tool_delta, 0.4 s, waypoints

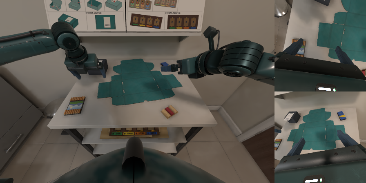R 161 220 375, -32 53 78, 93 2 37, 110. L -223 290 406, -4 94 35, 99 1 10, 110. Base. Head -1 44. Camera 430, 0 70 72, 100 0 0

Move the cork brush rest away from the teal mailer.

R416481484478457532500 L500500500 B500500500
